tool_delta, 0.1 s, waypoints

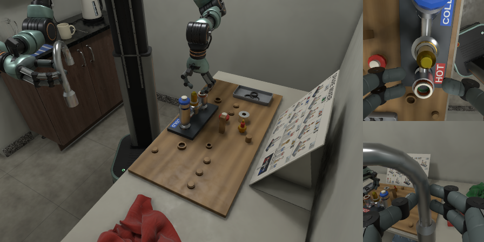R -354 350 640, 97 17 -18, -19 0 -98, 13, tips 0 -15 144, 12 15 145, -12 14 145. L 48 568 881, 0 100 0, -86 0 52, 42, tips 0 30 129, 12 -29 131, -12 -29 131. Base. Camera 717, -2 64 77, 100 3 0

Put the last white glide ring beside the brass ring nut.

R501499501500500500487t500531482i500471485m500470484 L449503525499500500501t500500500i500500500m500500500 B500500500
